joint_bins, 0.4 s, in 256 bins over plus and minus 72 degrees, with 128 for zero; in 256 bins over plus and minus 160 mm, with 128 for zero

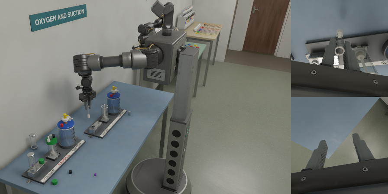R joints 113 66 -121 135 -77 0 -72, 358 -399 284, 0 0 -100, 75 -66 0, 52. L joints 86 31 -118 97 -61 -7 -47, 502 254 127, 0 0 -100, -36 -93 0, 17. Torso joints 880. Base. Camera -401 1607 1052, 30 -84 -46, -93 -36 6

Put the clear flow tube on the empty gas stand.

128 128 128 128 128 127 128 121 127 139 136 140 120 124 196 32 130 128 128 128
